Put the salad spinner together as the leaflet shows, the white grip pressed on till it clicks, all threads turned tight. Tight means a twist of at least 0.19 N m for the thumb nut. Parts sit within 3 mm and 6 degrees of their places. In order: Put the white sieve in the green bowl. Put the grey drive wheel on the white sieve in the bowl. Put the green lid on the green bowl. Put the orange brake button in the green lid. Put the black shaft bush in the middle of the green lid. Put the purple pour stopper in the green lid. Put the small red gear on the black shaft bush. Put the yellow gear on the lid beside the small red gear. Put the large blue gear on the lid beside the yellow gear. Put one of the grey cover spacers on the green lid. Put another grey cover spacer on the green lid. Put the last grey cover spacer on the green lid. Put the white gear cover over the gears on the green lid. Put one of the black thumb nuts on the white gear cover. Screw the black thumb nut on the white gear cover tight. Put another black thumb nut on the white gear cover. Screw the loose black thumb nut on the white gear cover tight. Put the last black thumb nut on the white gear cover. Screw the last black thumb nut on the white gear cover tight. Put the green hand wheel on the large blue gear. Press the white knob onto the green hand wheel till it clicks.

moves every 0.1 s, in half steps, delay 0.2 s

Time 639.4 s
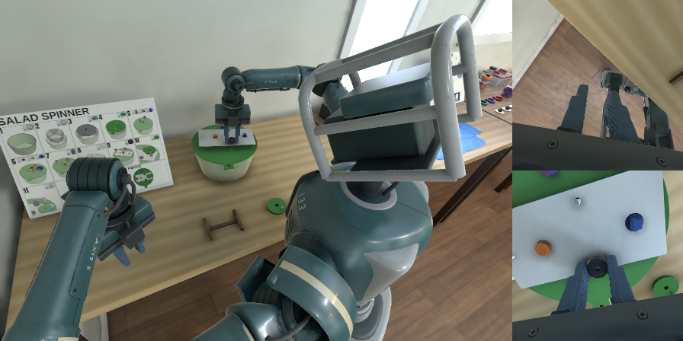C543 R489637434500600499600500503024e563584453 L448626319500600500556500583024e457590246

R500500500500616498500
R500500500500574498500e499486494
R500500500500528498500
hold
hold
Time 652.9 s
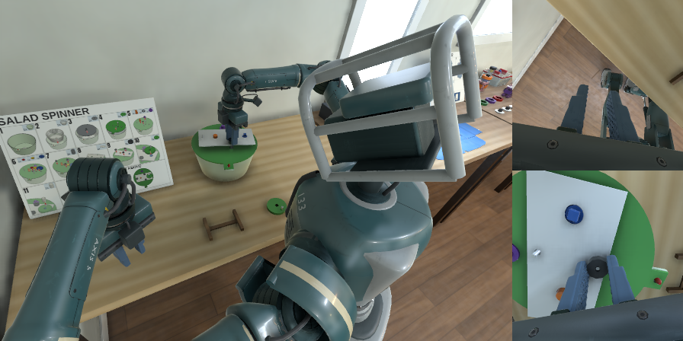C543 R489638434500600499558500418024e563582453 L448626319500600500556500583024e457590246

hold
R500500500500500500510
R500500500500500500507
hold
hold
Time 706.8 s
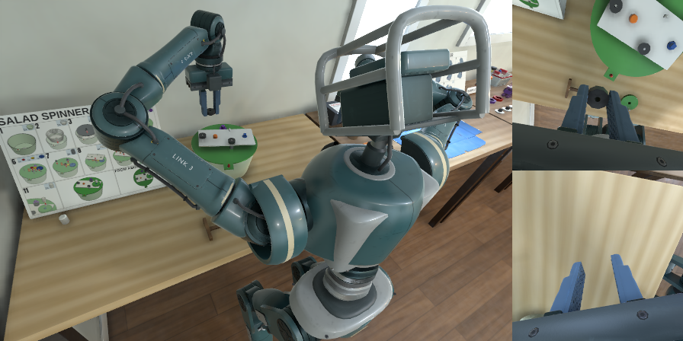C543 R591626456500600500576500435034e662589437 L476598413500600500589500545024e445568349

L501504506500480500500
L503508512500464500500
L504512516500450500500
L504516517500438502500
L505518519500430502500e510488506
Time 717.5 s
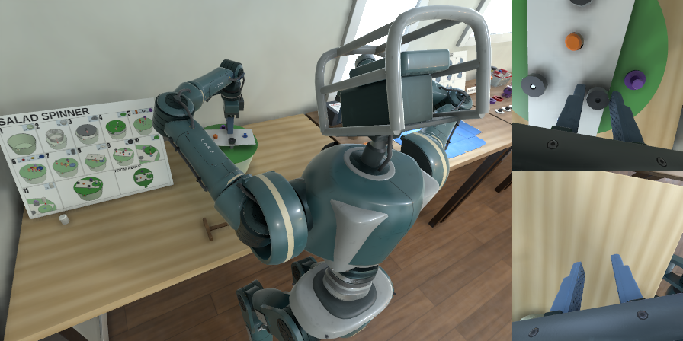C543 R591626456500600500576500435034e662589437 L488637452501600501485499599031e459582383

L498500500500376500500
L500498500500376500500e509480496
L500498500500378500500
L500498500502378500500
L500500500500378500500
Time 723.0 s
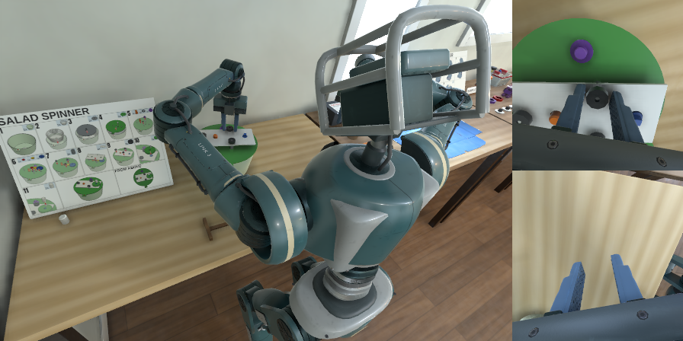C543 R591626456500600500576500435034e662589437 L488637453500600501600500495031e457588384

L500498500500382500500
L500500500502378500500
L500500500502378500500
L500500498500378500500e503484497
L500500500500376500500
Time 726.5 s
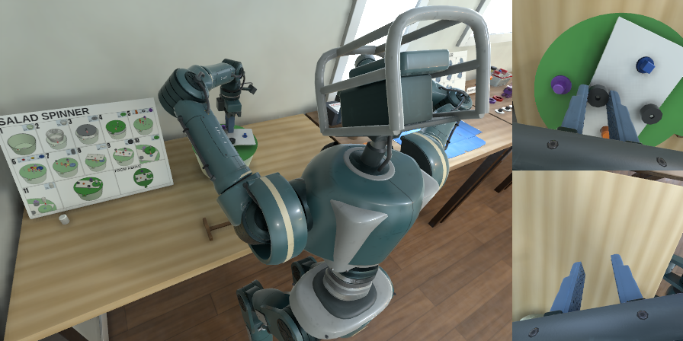C543 R591626456500600500576500435034e662589437 L488637453500600501522501402024e466569381

L500502498498622499500
L500502498498622500500e490516502
L500502498498624500500
L500502498498624500500
L500502498496622501500
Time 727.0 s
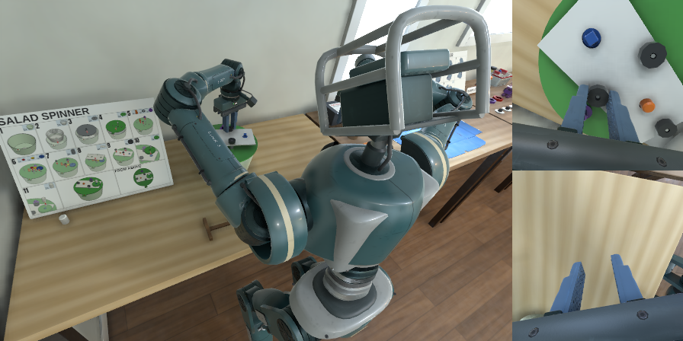C543 R591626456500600500576500435034e662589437 L488637453500600501430501429024e462574381

L500502498496622501500
L500502498498622500500
L500502498498622500500e496512501
L500502498498624500500
L500502498498624500500
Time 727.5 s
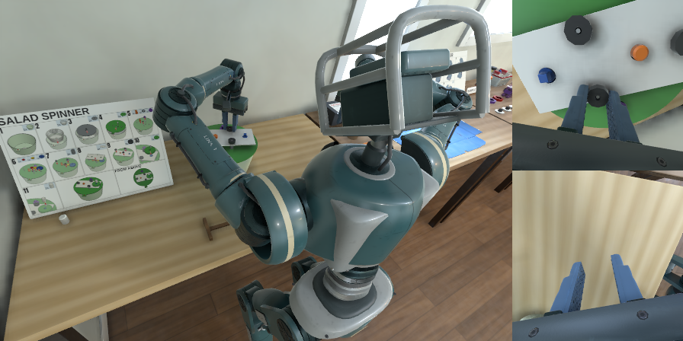C543 R591626456500600500576500435034e662589437 L488637453501600501409500541024e460580382

L498502499500622500500
L498502499500622500500
L500502500498622500500e499510502
L500502500498624500500
L500502500498624500500
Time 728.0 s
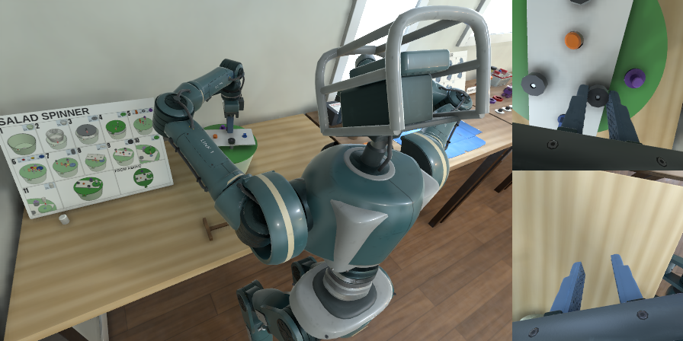C543 R591626456500600500576500435034e662589437 L488637452501600501496499600024e458584383

L500502500498624500500
L500502502498624500500
L500502502498622500500e501508504
L500502502498614500500
L502502500498574500500
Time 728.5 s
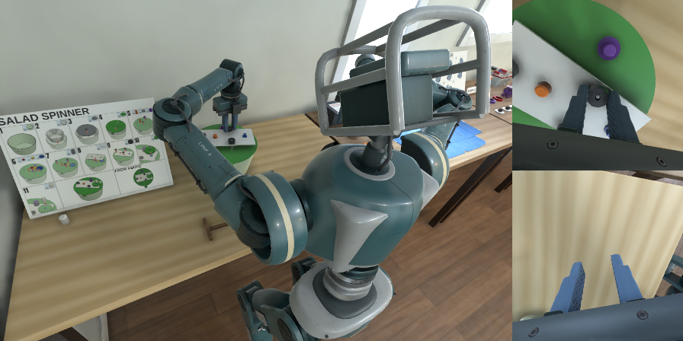C543 R591626456500600500576500435034e662589437 L488637452501600501588499548024e457587383

hold
L502502500
hold
L500502500500500500510
L500502500500500500507
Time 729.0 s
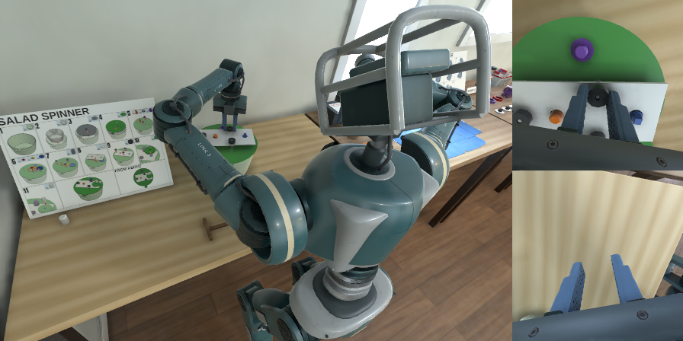C543 R591626456500600500576500435034e662589437 L488637452501600501600499495024e457588383

hold
L500500500
L500500500498492500500
L500500500500452500500
L500500500500406502500
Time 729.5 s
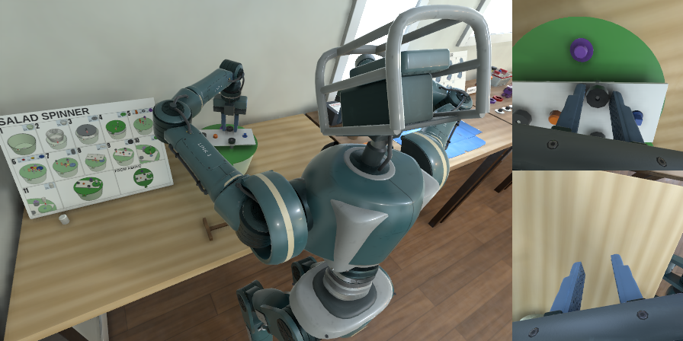C543 R591626456500600500576500435034e662589437 L488637452501600501600499495031e457588383

L500498500500382502500e503484497
L500498500502376500500
L500500500502376500500
L500500500500378500500
L500500502500376500500
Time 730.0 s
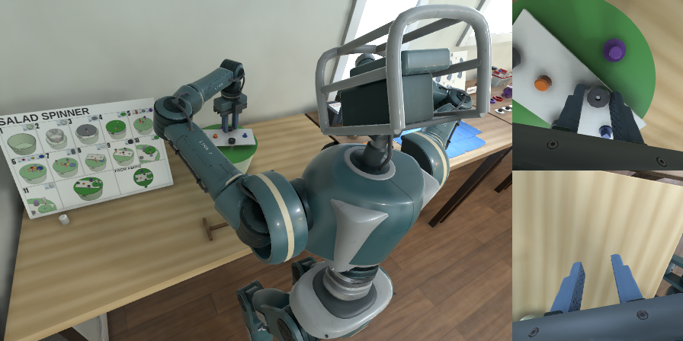C543 R591626456500600500576500435034e662589437 L488637452500600501567499574031e458586383

L500500502502378500500e505482497
L500500500502378500500
L500498498500378500500
L500500500500376500500
L500500500500376502500
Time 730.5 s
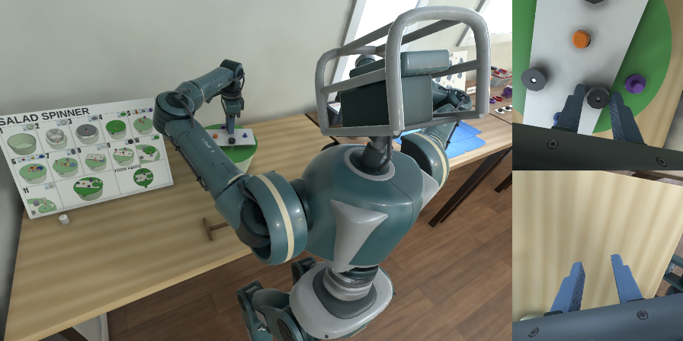C543 R591626456500600500576500435034e662589437 L488637452501600501464499593031e459582383

L500500500502376501500e505482497
L500500500502376500500
L500500500502378500500
L498500500500378500500e512478499
L500498500500376500500
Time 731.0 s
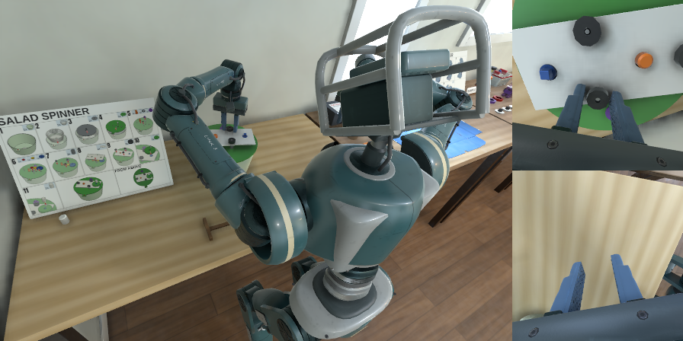C543 R591626456500600500576500435034e662589437 L488637452500600501400500509031e460579382

L500498500500376500500
L500500500500378500500
L498500500502376500500
L500500500502376501500
L501500498500378500500e518474500
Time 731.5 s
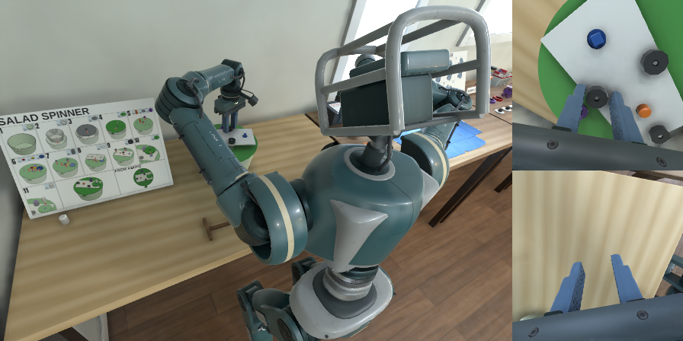C543 R591626456500600500576500435034e662589437 L488637453500600500448501415031e463574382

L500500500500378500500
L498498500500378500500
L500500500500378500500
L500500500502386500469
L500500500500426500500
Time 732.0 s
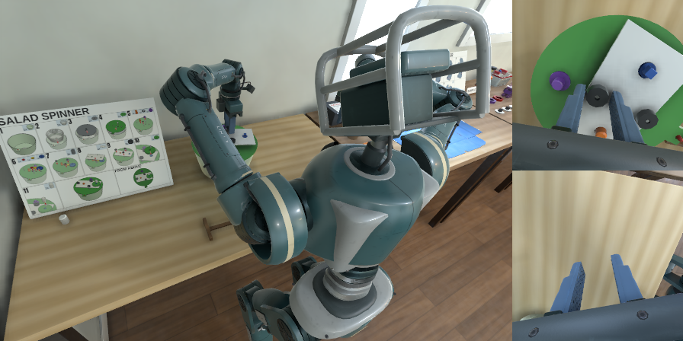C543 R591626456500600500576500435034e662589437 L488637452500600500553500415031e467568381

L500498500500470500500
hold
L500498500500508500500
L500500500500550500500
L500500500500594500500
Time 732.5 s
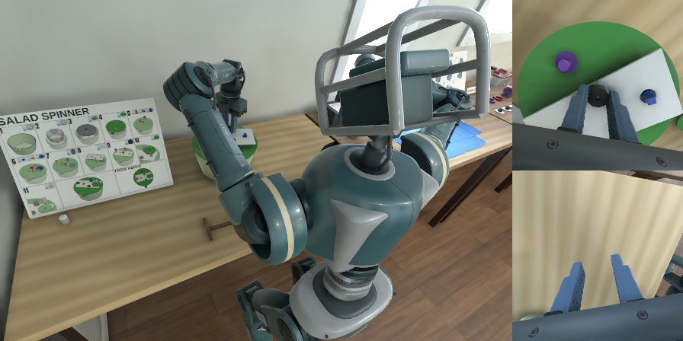C543 R591626456500600500576500435034e662589437 L488637452500600500584500446024e469565381

L500500500500618500500
L502500500498624500500
L502500500498624500500
L502500500498622500500e488518501
L500500498498622500500
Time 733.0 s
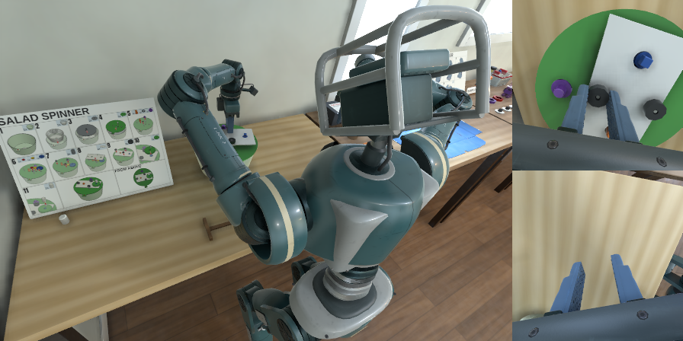C543 R591626456500600500576500435034e662589437 L488637453500600501510501401024e466570381

L500500498498624500500
L501500498498624500500
L501500498498622500500
L501500498496622501500e495514503
L500500498496622501500
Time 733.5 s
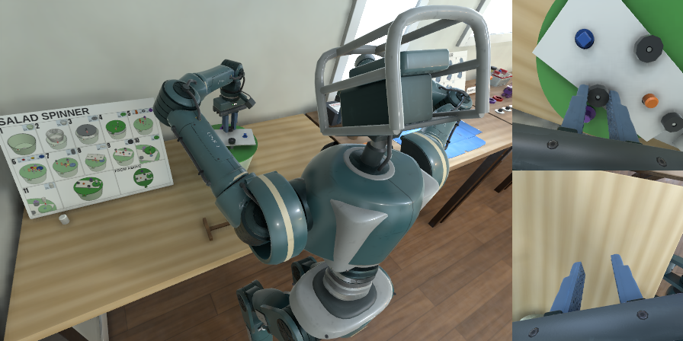C543 R591626457500600500576500435034e662589437 L488637453500600502422501437024e462575382

L500500498498624500500
L500500498498624500500
L500500498499622502500
L500502498499622502500
L500502498498622500500e499510502
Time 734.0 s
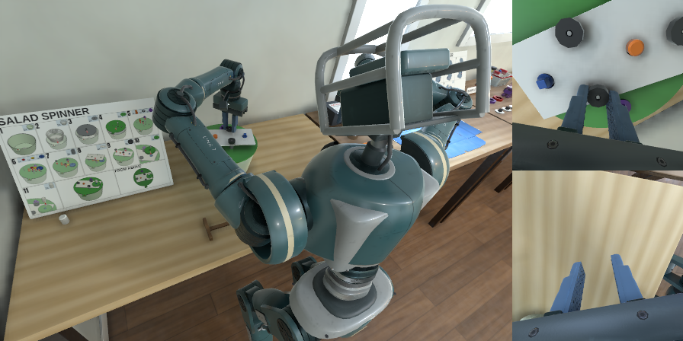C543 R591626456500600500576500435034e662589437 L488637453501600501414500551024e459580382

L500500498498624500500
L500502498498624500500
L500502500498624500500
L500502500498624500500
L500502500498622500500
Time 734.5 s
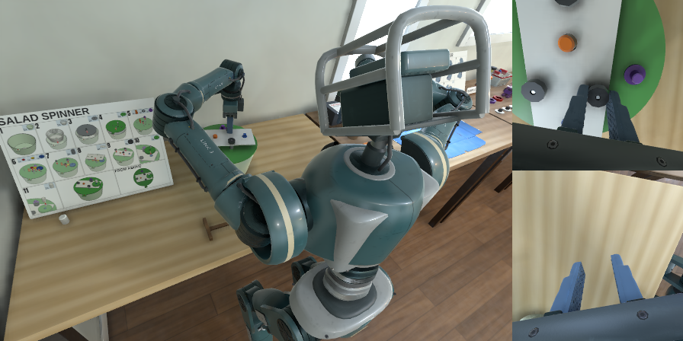C543 R591626456500600500576500435034e662589437 L488637452501600501507499600024e458584383

L500502500498622500500e500506502
L500502500498624500500
L500502502498622500500
L500502500498614500500
L500502500498574500500
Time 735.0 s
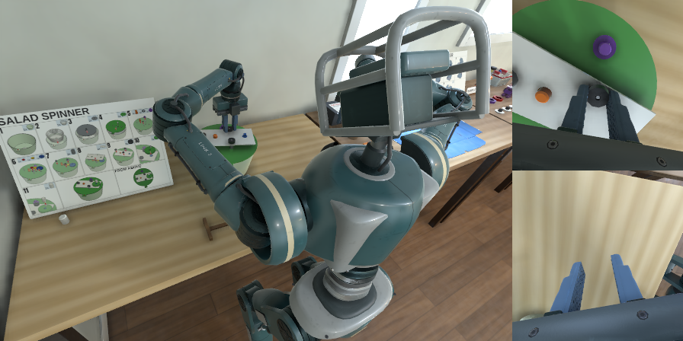C543 R591626456500600500576500435034e662589437 L488637452501600501593499538024e457587383

L502502500499530502500
hold
hold
L500502500500500500510
L500502500500500500507
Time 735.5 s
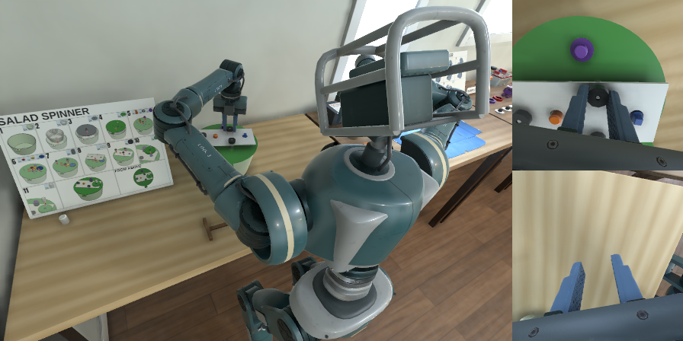C543 R591626456500600500576500435034e662589437 L488637452501600501600499495024e457589383

hold
hold
L500498500500492502500
L500498500500454500500
L500500500500412500500
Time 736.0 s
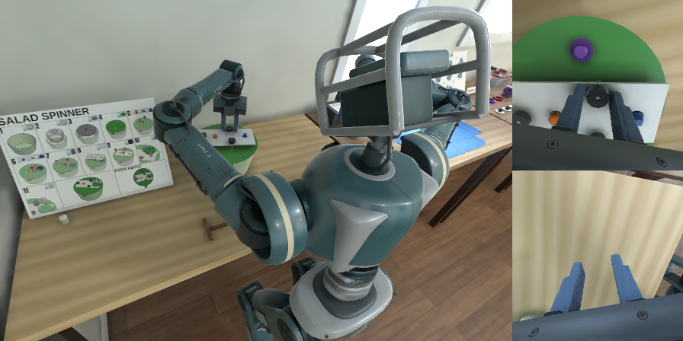C543 R591626456500600500576500435034e662589437 L488638452501600501600499495031e457589383

L500500500500392500500e504486499
L500500500500388500500
L500498500502386500500
L500500500502386500500
L498500500500386500500
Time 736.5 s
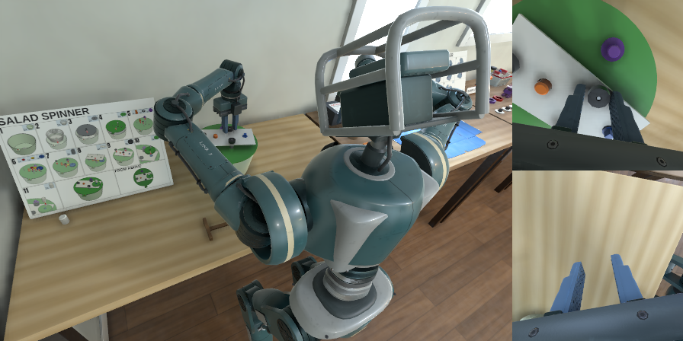C543 R591626456500600500576500435034e662589437 L488638452501600500572499569031e458586383

L500500500500386500500e504486499
L500500502500386500500
L500500500500386502500
L500500500500386500500
L500500500502386500500e505480497
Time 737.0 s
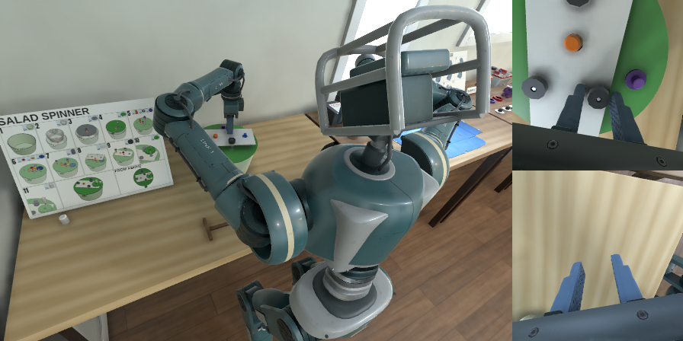C543 R591626456500600500576500435034e662589437 L488637452501600501488499599031e458584383

L500500500502386501500
L500500500500386502500
L500500500500386500500
L498500500502388500500
L500498500502388500500
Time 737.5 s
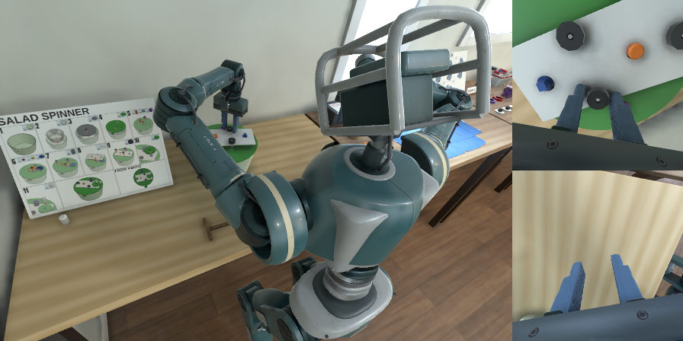C543 R591626456500600500576500435034e662589437 L488638452500600500405500531031e460580382

L500498500502386500500e510478498
L500500500500386500500
L500500500500386500500
L500500500500386500500
L500500500500394500469
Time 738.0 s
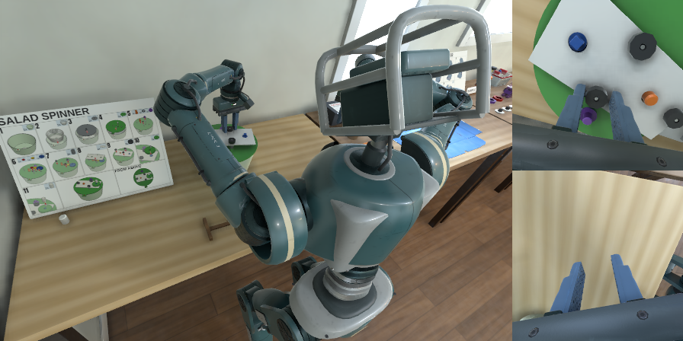C543 R591626456500600500576500435034e662589437 L488638452500600501417501444031e462575382

L500500500500432500500
hold
hold
L500500500500508500500
L500500500500546500500
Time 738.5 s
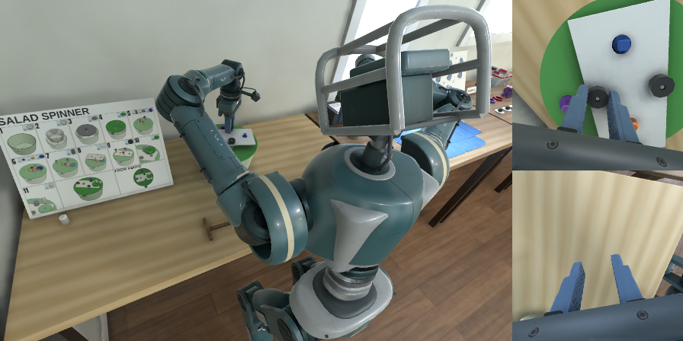C543 R591626456500600500576500435034e662589437 L488638452500600500474500403024e464573382

L500502500500588500500
L500502500500610500500e492514500
L500504500500616500500
L500504500500616500500
L500506500498616500500
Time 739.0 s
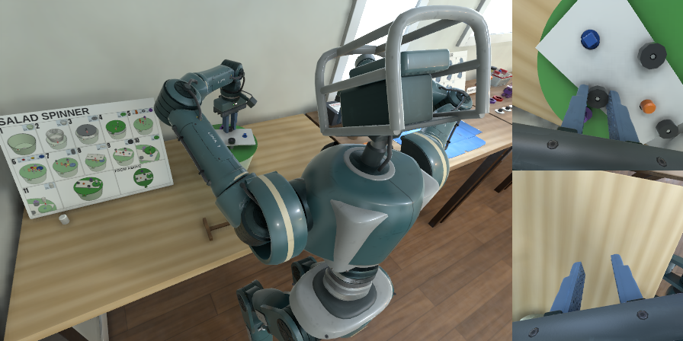C543 R591626456500600500576500435034e662589437 L488638452500600501429501429024e462575382

L500506500498614500500
L500508500498616500500
L500508500498616500500e494514501
L500508500498614500500e497512503
L502508500498598500500
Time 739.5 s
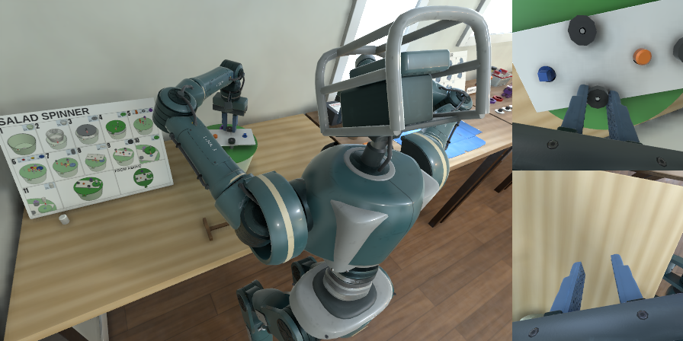C543 R591626456500600500576500435034e662589437 L488638452500600501406500535024e460580382

L502508500498584500500
L502508500498574500500
L502508500500572500500
L502508500500572500500
L502508500498574500500
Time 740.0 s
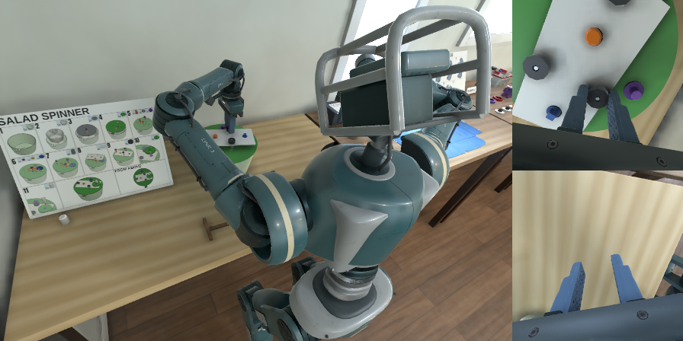C543 R591626456500600500576500435034e662589437 L488638452500600501461499592024e459582383

L502508500498574500500
L502508500498570500500
L500508500500546500500
hold
hold
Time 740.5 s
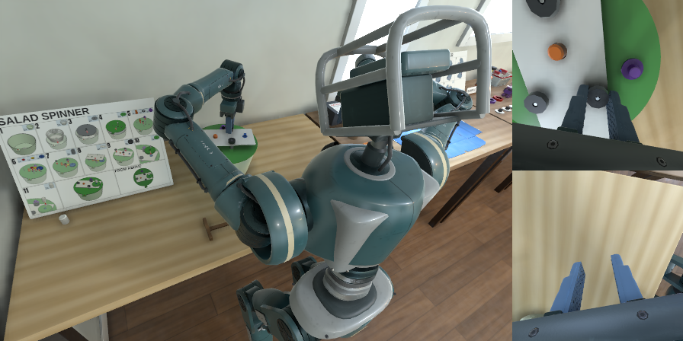C543 R591626456500600500576500435034e662589437 L488638452500600501517499599024e458585383

hold
L500508500498502499510
hold
hold
hold
L500492500
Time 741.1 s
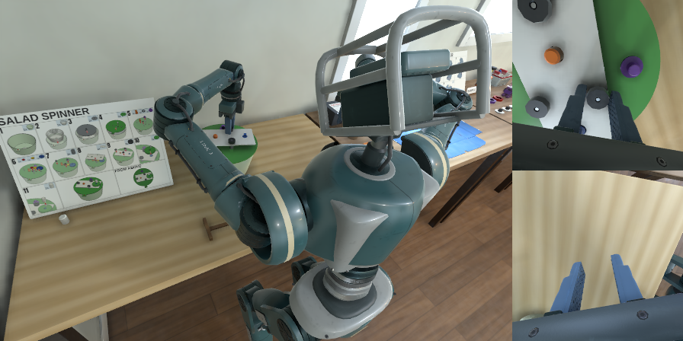C543 R591626456500600500576500435034e662589437 L488638452501600500524500597032e458586383

L500474500e505482497
L508458492500506500500
L519454477500516500500
L534462454500532500540
L552472429500550500540
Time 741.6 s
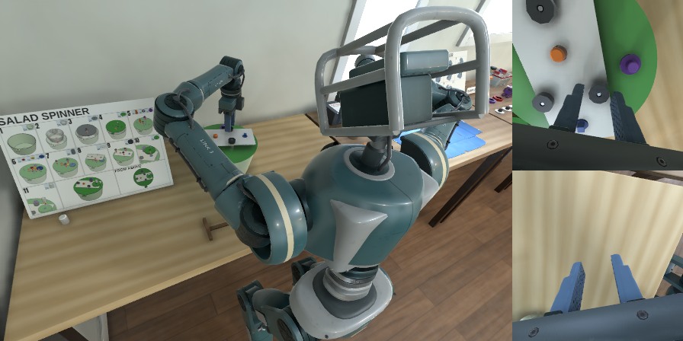C543 R591626456500600500576500435034e662589437 L488635452501600500525500597034e459583383

L566480409500564500540
L571480404500568500538
L569488406498568500500e489486480
L568498411498570499500e495490487
L564512416498570499500
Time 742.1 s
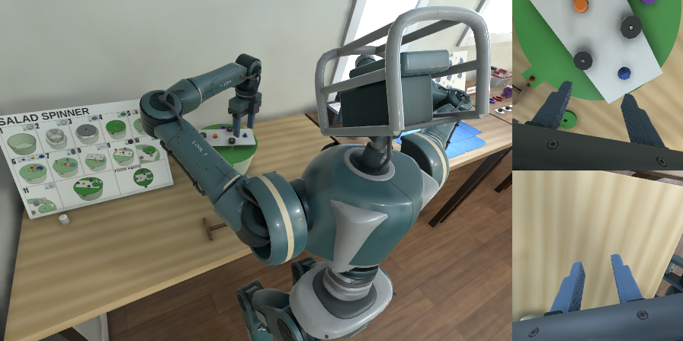C543 R591626456500600500576500435034e662589437 L500627436500600501561499579061e454579375

L559526421498572499500
L556544426498572499500
L553560431498570500500
L548578436498570500500e509532527
L544592444498570499500
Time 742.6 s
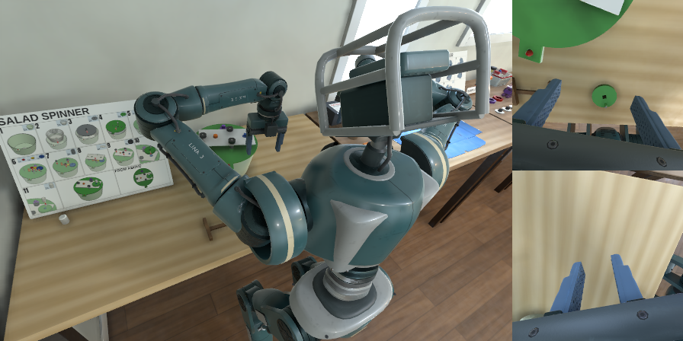C543 R591626456500600500576500435034e662589437 L518631412500600501598500520086e453580374

L537594450498566499500
L533590457500560498500
L526574465500548500500
L517554475500534500500
L511532487500520500500
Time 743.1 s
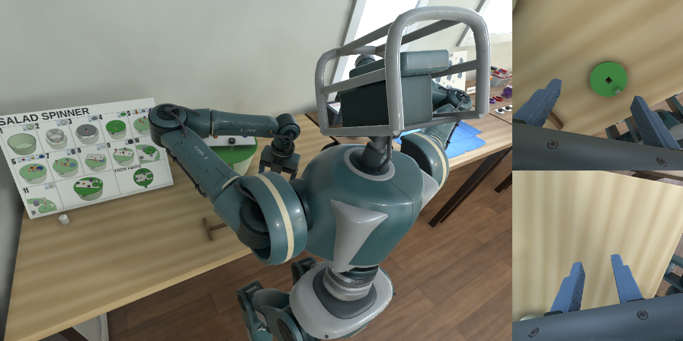C543 R591626456500600500576500435034e662589437 L528651398500600500594500466086e456591383

L505514495
L501502498500502500500
hold
hold
L502514501
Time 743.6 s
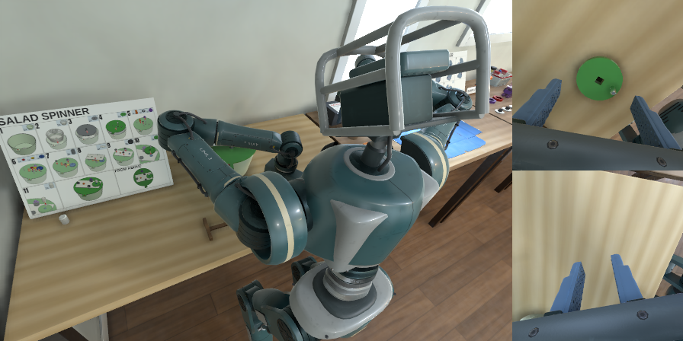C543 R591626456500600500576500435034e662589437 L532661394500600500584500445086e458596386

L505530503
L504542501e506520509
L500546500e503524505
L500542500e499522504
L500532500e505518505
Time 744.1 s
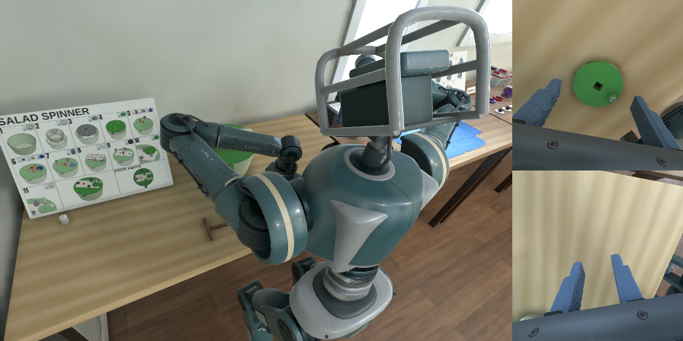C543 R591626456500600500576500435034e662589437 L532666394500600500584500445086e459599387

L500518500
hold
hold
hold
L500498500500500500460
